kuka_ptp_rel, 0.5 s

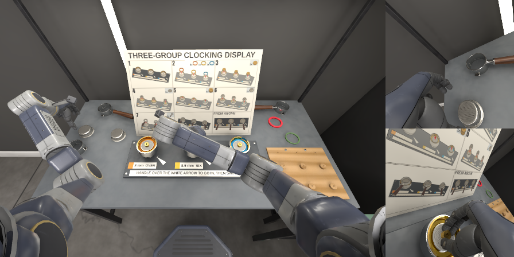R joints -9 45 -59 76 3 -115 108, 472 -1 66, 0 0 -100, 61 -79 -1, 10, tips 15 33 125, 24 57 126, 6 58 125, -10 43 55, -22 42 51. L joints 31 47 14 58 4 -70 -24, 583 535 91, 0 0 -100, -94 -34 0, 75, tips 15 -2 124, 24 -92 125, 6 -92 125, -10 -40 66, -21 -40 59. Torso joints 664. Base. Head 0 53. Camera 108 2 659, 60 0 -80, 0 -100 0

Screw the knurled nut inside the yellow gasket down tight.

R: PTP_REL {A1 9.18, A2 -1.91, A3 -8.59, A4 9.13, A5 -0.29, A6 8.37, A7 -13.59}
R: GRIP(16.4)
R: SET_thumb({thumb_x -4.7, thumb_y -22.2, thumb_z 5.7})
R: SET_index({index_x 2.8, index_y 15.9, index_z 4.8})
R: SET_middle({middle_x -0.2, middle_y 11.3, middle_z 4.1})
L: PTP_REL {A1 -0.01, A2 -0.08, A3 0.00, A4 0.12, A5 0.02, A6 -0.01, A7 0.00}
L: GRIP(74.8)
